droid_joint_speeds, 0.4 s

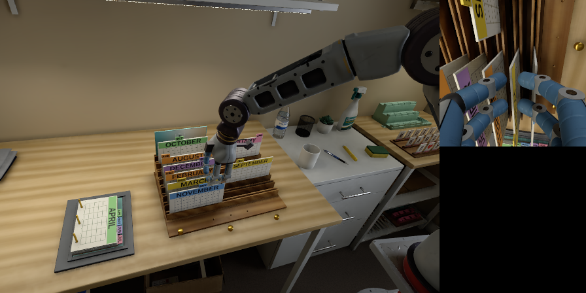R joints 32 35 94 -4 41 -131, 827 -353 939, 13 -13 -98, -18 97 -16, 12, tips 19 -14 146, 18 14 146, -18 13 146, -18 -14 146. Torso joints 387. Base. Camera 950 209 1458, -19 -79 -58, -98 16 10

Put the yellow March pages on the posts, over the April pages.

[0.00, 0.03, 0.02, 0.00, -0.05, 0.00, 0.96, 0.000, 0.010, 0.000, 0.000, -0.011, 0.000, 0.000, -0.011, 0.000, 0.000, 0.010, 0.001, 0.000, 0.000, 0.000, 0.000]
